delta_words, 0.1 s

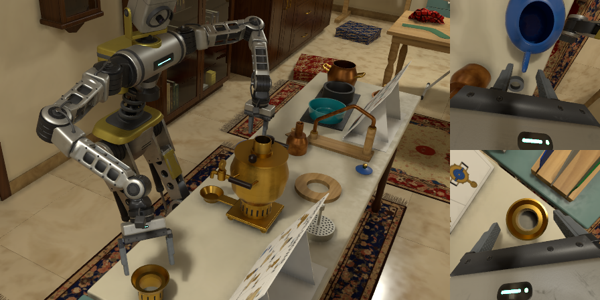R -150 951 950, 18 87 -47, -93 0 -36, 110. L 180 962 1715, 0 100 1, -88 -1 47, 48. Base. Camera 1056, 3 52 85, 100 -5 0

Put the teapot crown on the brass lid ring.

R right 2 down 26 near 5 tipaway 0 L right 0 B500500500
